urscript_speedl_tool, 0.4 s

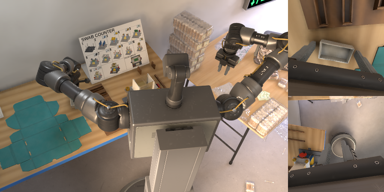R 492 1245 1230, 0 100 0, 80 0 -60, 29. L -325 1537 1234, 0 100 0, 22 0 -98, 108. Base. Camera 1557, 4 77 64, 100 -5 0

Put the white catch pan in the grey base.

speedl(in_tool([0.000, 0.000, 0.000, 0.00, 0.00, 0.00]), a=5) # right
rq_move(188) # right
speedl(in_tool([0.000, 0.000, -0.002, 0.00, 0.00, -0.02]), a=5) # left
rq_move(149) # left
set_base([0.000, 0.000, 0.000])
